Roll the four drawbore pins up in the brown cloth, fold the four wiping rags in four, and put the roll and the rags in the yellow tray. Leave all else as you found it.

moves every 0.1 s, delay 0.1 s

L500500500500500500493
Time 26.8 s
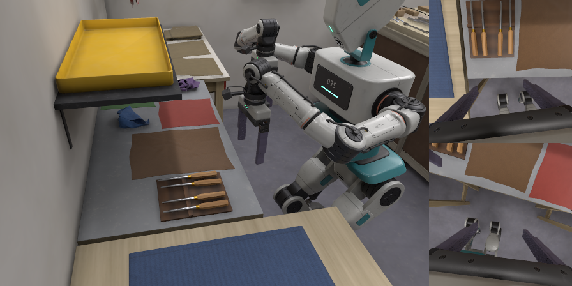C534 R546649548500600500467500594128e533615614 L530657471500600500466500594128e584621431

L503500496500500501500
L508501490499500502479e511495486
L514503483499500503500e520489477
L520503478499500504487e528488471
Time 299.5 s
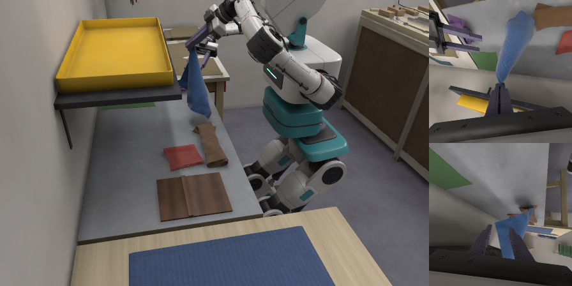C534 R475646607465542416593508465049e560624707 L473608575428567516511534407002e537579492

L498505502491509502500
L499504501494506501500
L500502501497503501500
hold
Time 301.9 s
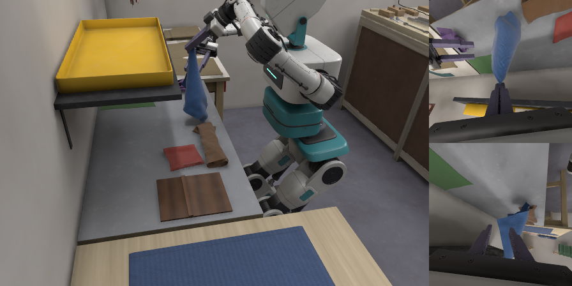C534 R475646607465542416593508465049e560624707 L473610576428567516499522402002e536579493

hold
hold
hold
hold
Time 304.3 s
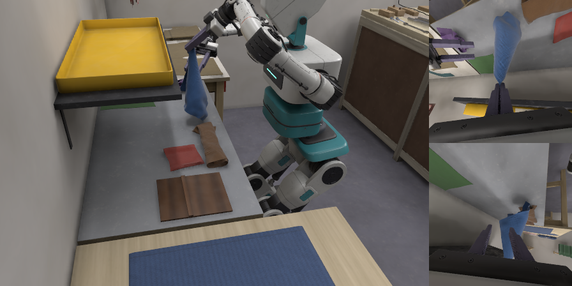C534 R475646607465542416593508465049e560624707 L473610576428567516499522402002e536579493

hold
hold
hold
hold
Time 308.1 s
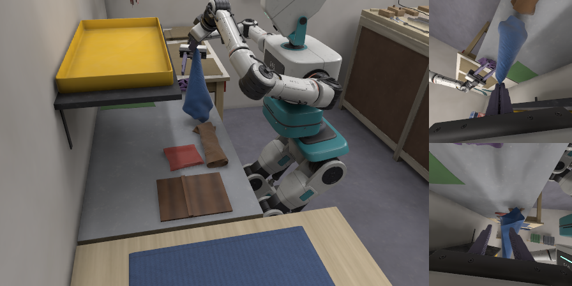C534 R472652613494537407600502494049e546626705 L478610578464569563437531429002e531601476

R499503503499496499500 L504499500501511498500
R498503503499496499500 L504500500501511499500e497506502
R498503504499496500500 L504500500501511499500e497505503
R499503503499495500500 L503500500501511499500
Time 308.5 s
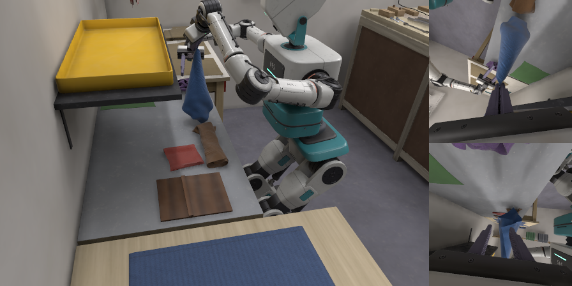C534 R471654615499536407600501499049e542626703 L479610578475568569427534440002e529604478

R499503503499496499500 L503500500501510499500
R499503502500497499500 L503500500501508499500
R499502502500498500500 L502500500501506499500
Le496506505
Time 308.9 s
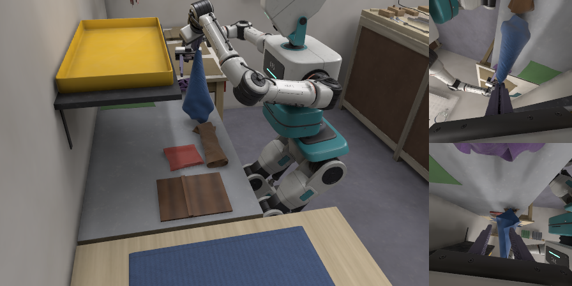C534 R471655616506534406600500506049e538627702 L481610578488568573419536453002e527607480

hold
hold
hold
L501500500
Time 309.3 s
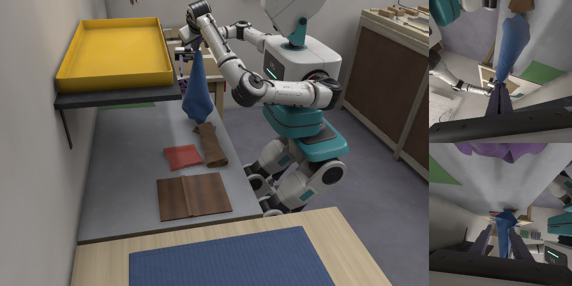C534 R471655616507534406600500507049e538627702 L481610578490567573418536456002e526608481

hold
hold
hold
hold
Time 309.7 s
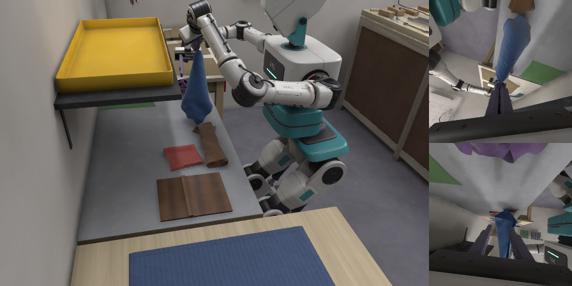C534 R471655616507534406600500507049e538627702 L482610578490567573418536456002e526608481

hold
hold
hold
hold
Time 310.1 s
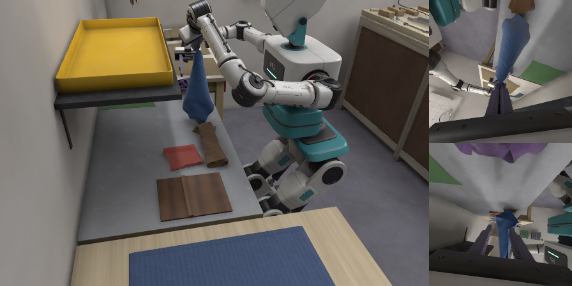C534 R471655616507534406600500507049e538627702 L481610578490567573418536456002e526608481

hold
hold
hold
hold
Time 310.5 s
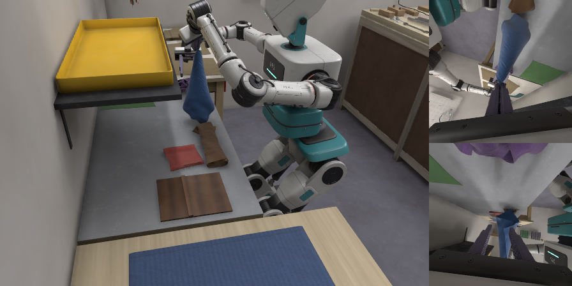C534 R471655616507534406600500507049e538627702 L481610578490567573418536456002e526608481

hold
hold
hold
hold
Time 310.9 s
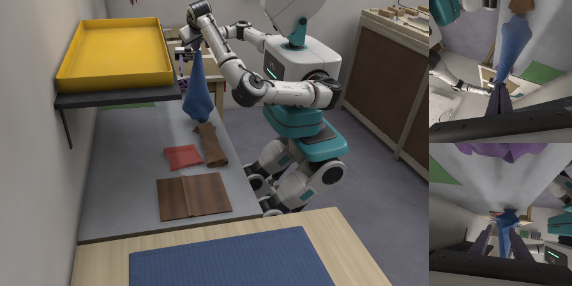C534 R471655616507534406600500507049e538627702 L481610578490567573418536456002e526608481

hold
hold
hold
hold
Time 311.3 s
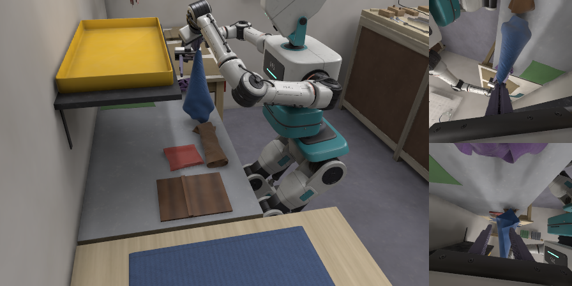C534 R471655616507534406600500507049e538627702 L481610578490567573418536456002e526608481

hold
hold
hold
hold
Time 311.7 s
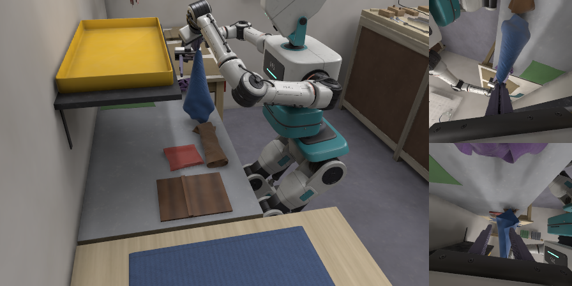C534 R471655616507534406600500507049e538627702 L481610578490567573418536456002e526608481

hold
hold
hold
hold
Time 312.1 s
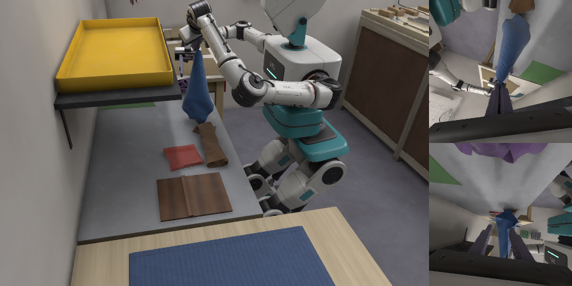C534 R471655616507534406600500507049e538627702 L481610578490567573418536456002e526608481

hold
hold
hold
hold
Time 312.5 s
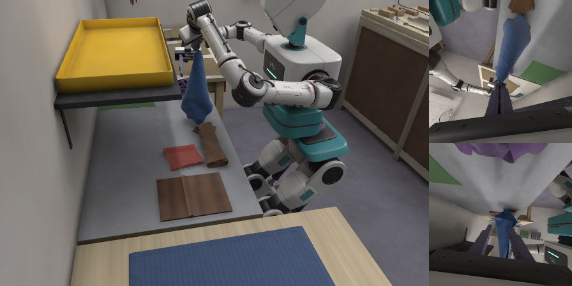C534 R471655616507534406600500507049e538627702 L481610578490567573418536456002e526608481

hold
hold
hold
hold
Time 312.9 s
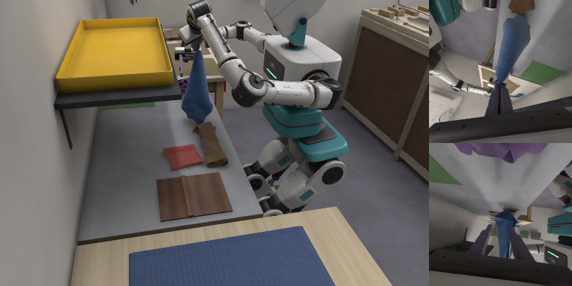C534 R471655616507534406600500507049e538627702 L481610578490567573418536456002e526608481

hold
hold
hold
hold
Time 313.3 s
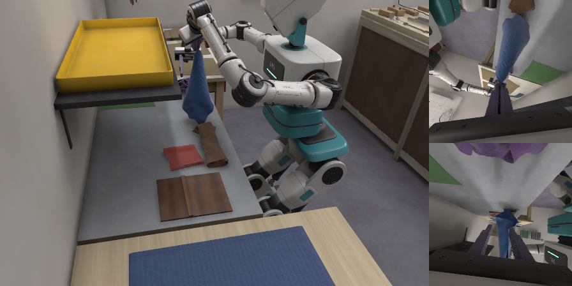C534 R471655616507534406600500507049e538627702 L481610578490567573418536456002e526608481

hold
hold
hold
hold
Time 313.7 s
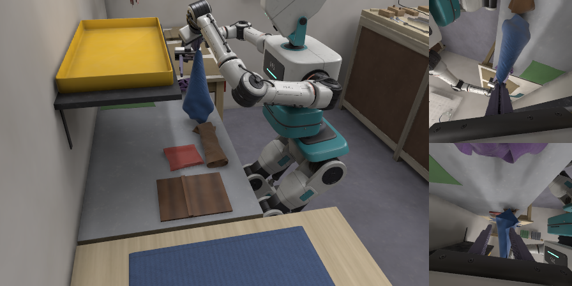C534 R471655616507534406600500507049e538627702 L481610578490567573418536456002e526608481

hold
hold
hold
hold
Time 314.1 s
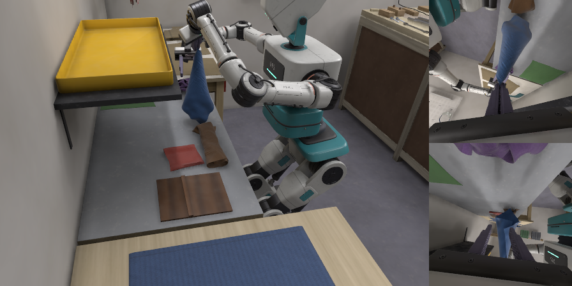C534 R471655616507534406600500507049e538627702 L481610578490567573418536456002e526608481

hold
R500498494500497500500
R500496487500493500500
R501494481500490500500
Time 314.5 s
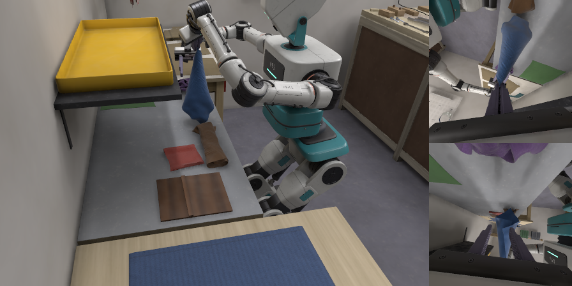C534 R471655616508534406600500509049e537628701 L482610578490567573418536456002e526608481

R502493477500489500500
R503494476500488500500
R504496477500487500500
R505497478500487500500
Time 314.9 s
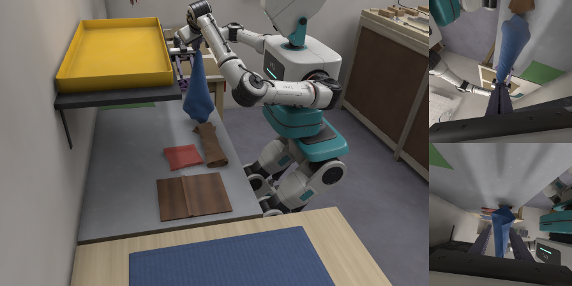C534 R472652606524534409597500525049e525629695 L481610578490567573418536456002e526608481

R506498479500488500500e477498482
R506499481500491500500
R505500482500494500500
R506502482500497500500
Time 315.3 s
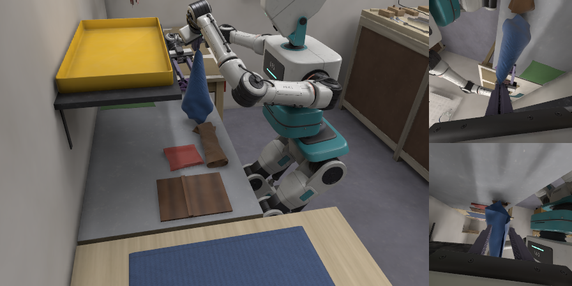C534 R474651598538534414591500541049e515629687 L481610578490567573418536456002e526608481

R506503482
R507505483
R507507485
R508508486
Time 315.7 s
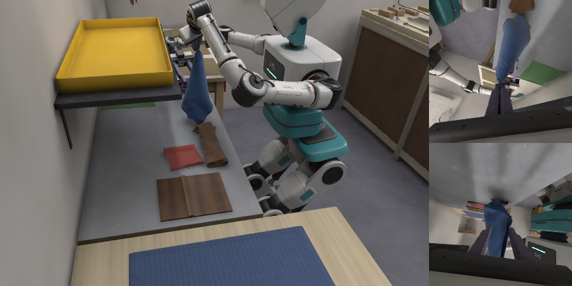C534 R477653589542534416590500545049e513630685 L481610578490567573418536456002e526608481

R509508486
R508507490
R505506494
R503503497
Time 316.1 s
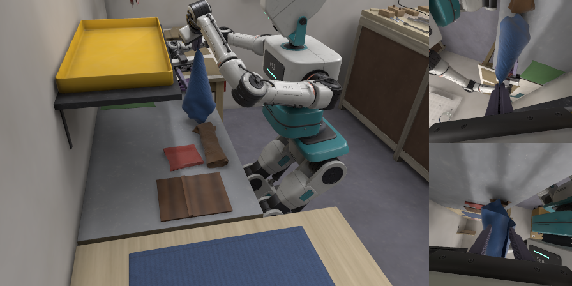C534 R480656584542534416590500544049e513631685 L481610578490567573418536456002e526608481

hold
hold
hold
hold
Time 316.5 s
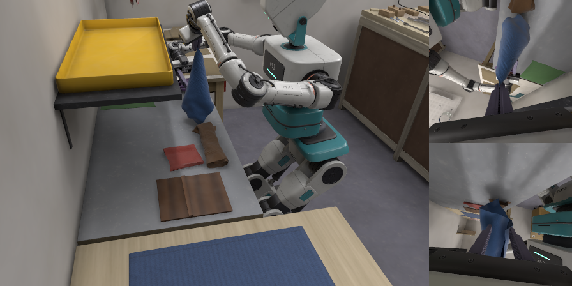C534 R481657583542534416590500544049e513631685 L481610578490567573418536456002e526608481

hold
hold
hold
hold
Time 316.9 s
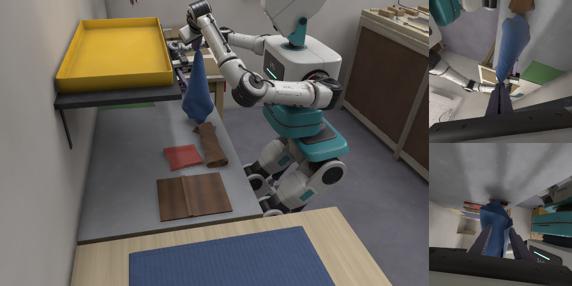C534 R481657583542534416590500544049e513631685 L481610578490567573418536456002e526608481

hold
hold
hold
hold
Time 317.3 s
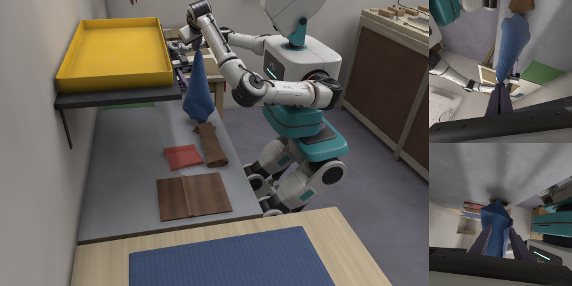C534 R481657583542534416590500544049e513631685 L481610578490567573418536456002e526608481

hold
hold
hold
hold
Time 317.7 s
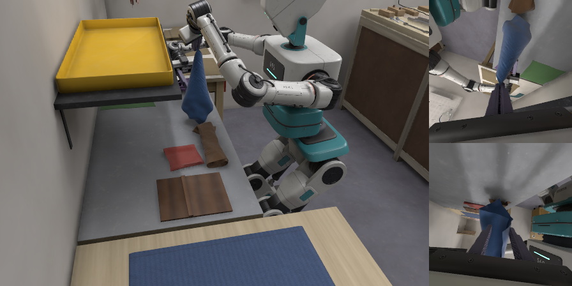C534 R481657583542534416590500544049e513631685 L481610578490567573418536456002e526608481

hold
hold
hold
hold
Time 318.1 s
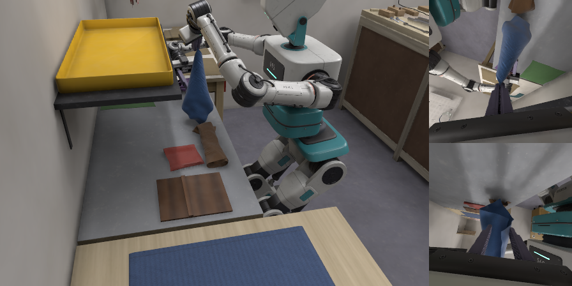C534 R481657583542534416590500544049e513631685 L481610578490567573418536456002e526608481

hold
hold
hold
R503502498500500500496
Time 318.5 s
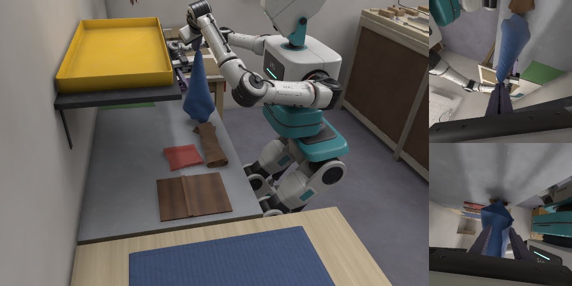C534 R481657583542534416590500544049e513631685 L481610578490567573418536456002e526608481

R506504496500500500493
R506504497
R503503498
R502501499
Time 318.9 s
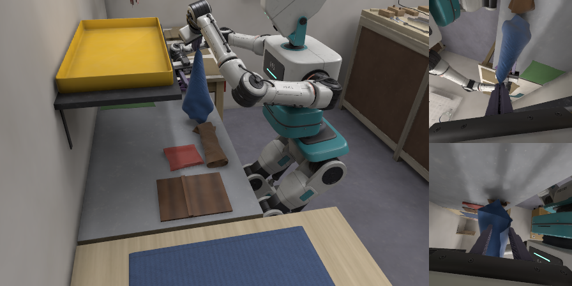C534 R483658582542534416590500544042e513632686 L481610578490567573418536456002e526608481

R501500499
hold
R500500500500500500486
hold
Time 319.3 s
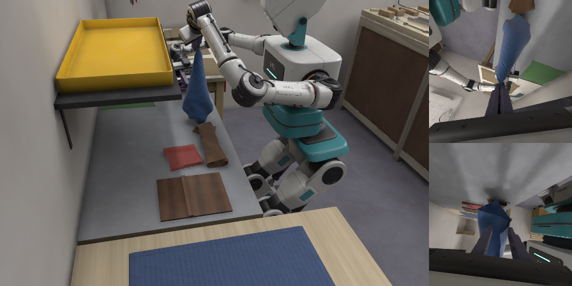C534 R483658581542534416590500544032e513632686 L481610578490567573418536456002e526608481

hold
hold
hold
hold
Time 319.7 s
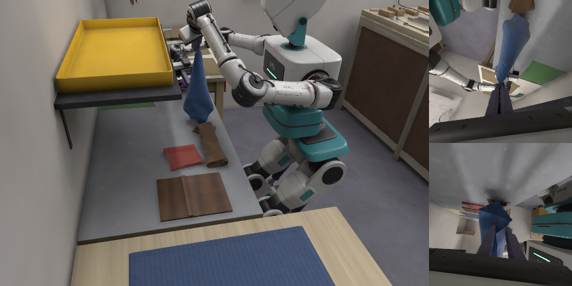C534 R483658581542534416590500544028e514632686 L481610578490567573418536456002e526608481

hold
hold
hold
hold
hold
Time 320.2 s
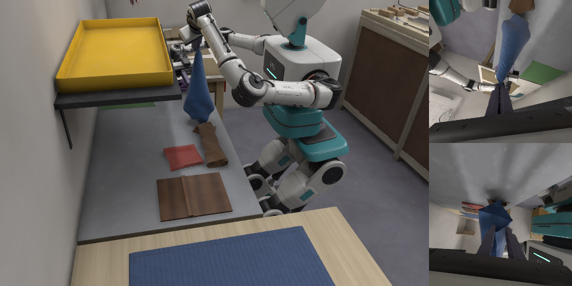C534 R483658581542534416590500544028e514632686 L481610578490567573418536456002e526608481

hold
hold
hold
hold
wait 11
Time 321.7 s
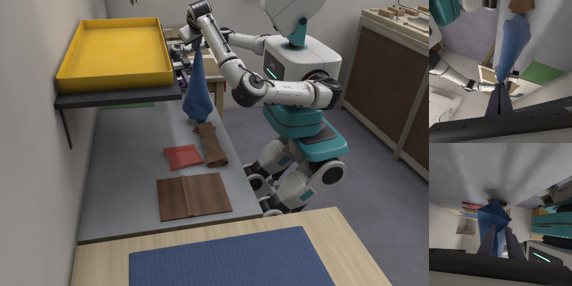C534 R483658581542534416590500544028e514632686 L481610578490567573418536456002e526608481

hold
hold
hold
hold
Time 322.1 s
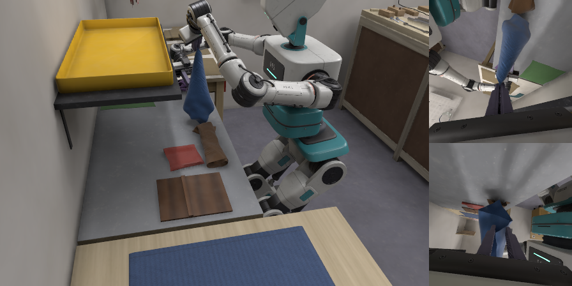C534 R483658581542534416590500544028e514632686 L481610578490567573418536456002e526608481

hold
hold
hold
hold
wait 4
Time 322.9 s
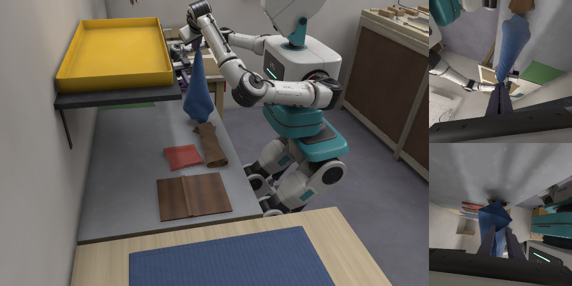C534 R483658581542534416590500544028e514632686 L481610578490567573418536456002e526608481

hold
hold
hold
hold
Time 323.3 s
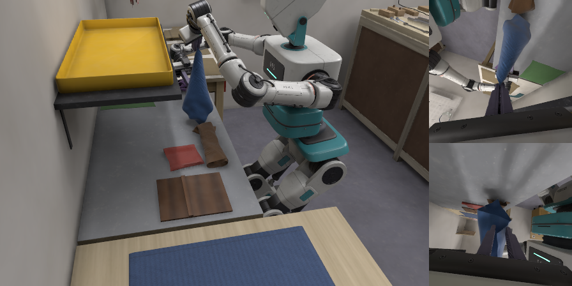C534 R483658581542534416590500544028e514632686 L481610578490567573418536456002e526608481

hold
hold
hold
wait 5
R500500500500500500490
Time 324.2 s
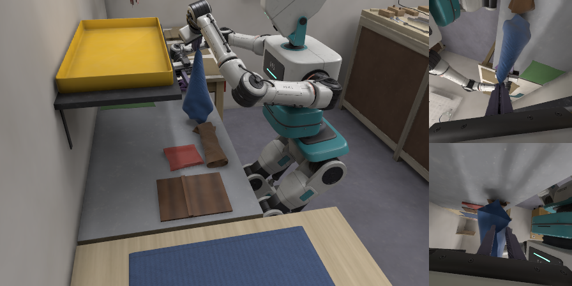C534 R483658581542534416590500544028e514632686 L481610578490567573418536456002e526608481

R500500500500500500490
R500500500500500500490
R500500500500500500490
R500500500500500500493
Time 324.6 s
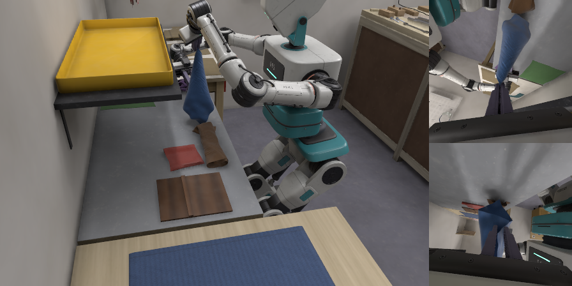C534 R483658581542534416590500544019e514632686 L481610578490567573418536456002e526608481

hold
hold
hold
R500500500500500500494
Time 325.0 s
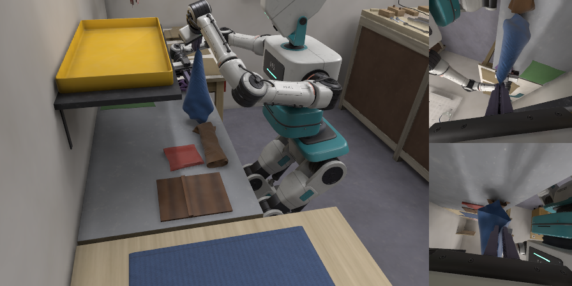C534 R483658581542534416590500544011e514632686 L481610578490567573418536456002e526608481

R500500500500500500494
hold
hold
hold
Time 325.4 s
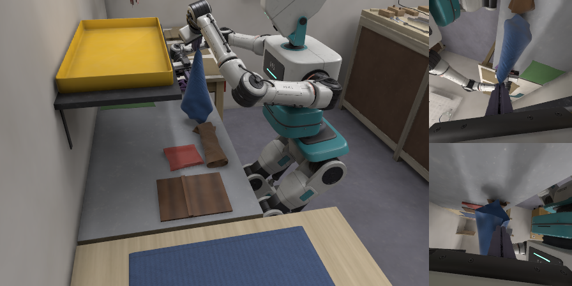C534 R483658581542534416590500544002e514632686 L481610578490567573418536456002e526608481

hold
hold
hold
hold
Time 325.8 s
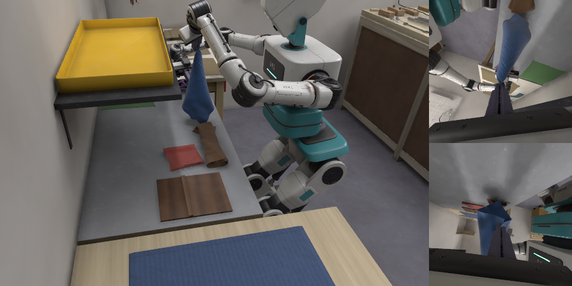C534 R483658581542534416590500544002e514632686 L481610578490567573418536456002e526608481

hold
hold
hold
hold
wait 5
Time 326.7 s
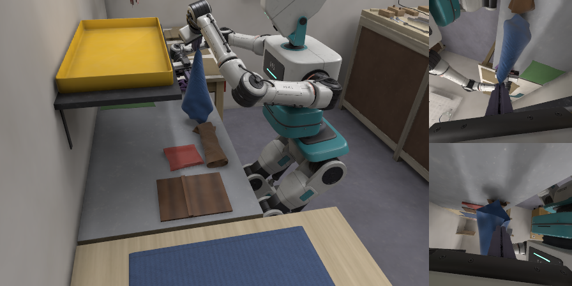C534 R483658581542534416590500544002e514632686 L481610578490567573418536456002e526608481

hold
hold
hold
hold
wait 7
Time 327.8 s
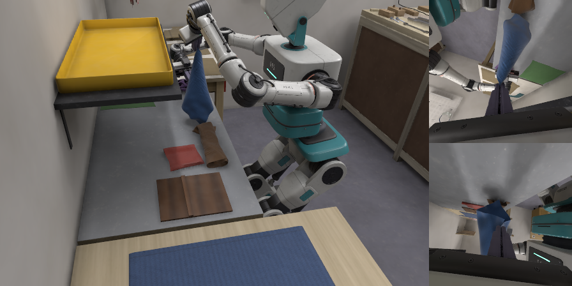C534 R483658581542534416590500544002e514632686 L481610578490567573418536456002e526608481

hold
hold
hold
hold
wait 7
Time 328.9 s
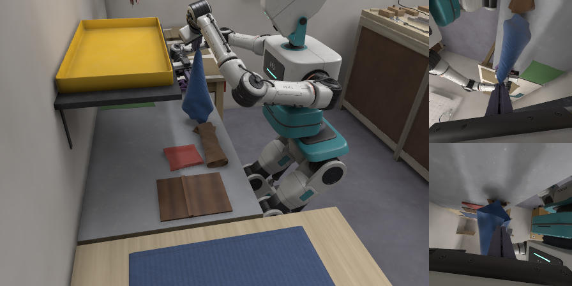C534 R483658581542534416590500544002e514632686 L481610578490567573418536456002e526608481

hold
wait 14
R499499503501501501500 L500500500501497499500
R498498506503501502500 L500499500502492498500
R497497509504502504500 L501500499503488496500
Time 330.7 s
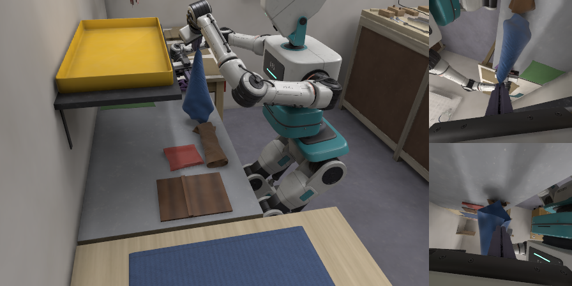C534 R483658581541534416590500544002e514631686 L481610578490567574418537455002e527608480

R496496512505503504500 L501500498503485495500
R496495513505503505500 L502500499503484495500
R497495512505503505500 L501500499503484495500e509494487
R497495512505503505500 L501500498504484494500
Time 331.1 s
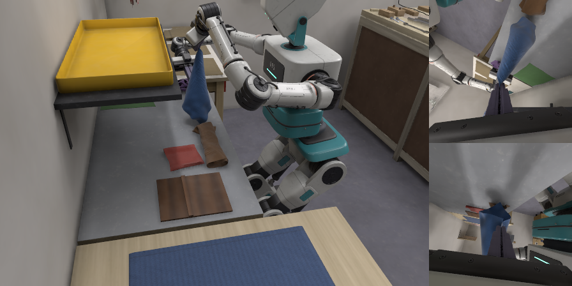C534 R482657586536542417591502541002e517629689 L482609577479565573431543442002e529608475

R496495512505503504500 L501500498504484494500
R496494512505503504500 L501501498504484495500
R497494512506503505500 L501501498503484495500
R497494512506503505500 L501501498503483495500
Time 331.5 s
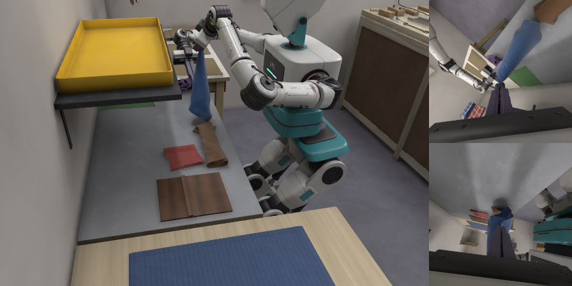C534 R480654592528552419593507536002e521626692 L482610577465563570453553429002e533605471

R497493512505502505500 L501501499503483495500e508486497
R497493512505502505500e508493505 L501501498504484494500
R497493511505503504500 L502501498504484494500
R497493511506503505500 L502501498503483495500
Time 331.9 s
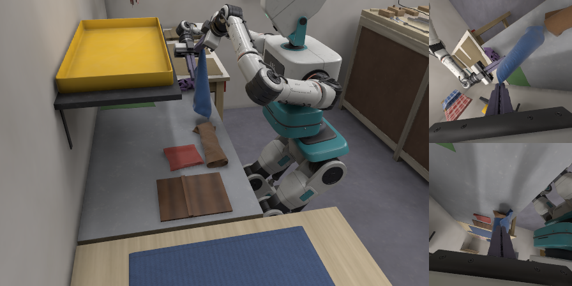C534 R479651597520560423594511533002e524624694 L483610576454562563476560423002e536600469

R497493512507503506500 L502502498503483495500
R497491512506504506500 L502502498503484494500
R498491512506504506500 L502502498504484494500
R499491512507504506500 L502502498504483495500
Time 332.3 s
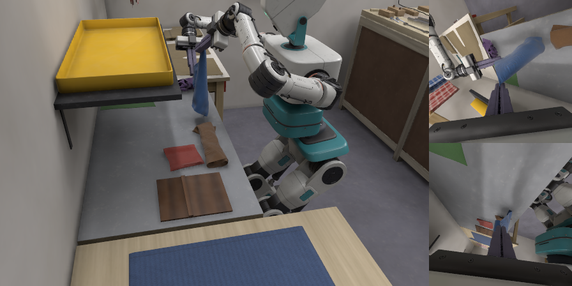C534 R478648602512568427594515530002e527621696 L484611575445563554498564423002e538594471

R499490511507504506500 L503502498503483495500
R499490512507503505500 L503502498503484495500
R499490512506503505500 L503503498503484495500e503485511
R499489511506504506500 L503503498504484494500
